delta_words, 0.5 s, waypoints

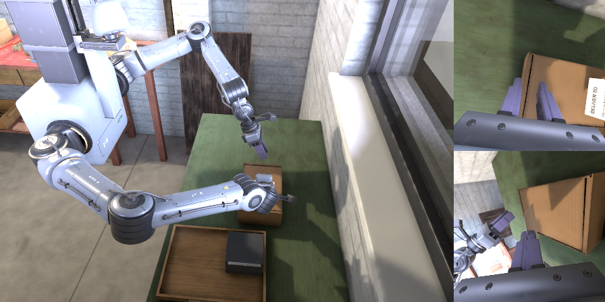R 118 812 745, 10 58 81, -7 82 -57, 0. L 142 863 949, 43 89 -15, -13 -11 -99, 28. Base. Camera 1000, 0 67 74, 100 0 0

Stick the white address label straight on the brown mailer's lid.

R right 11 down 19 away 68 cw 1 close 1 L right 0 B500500500
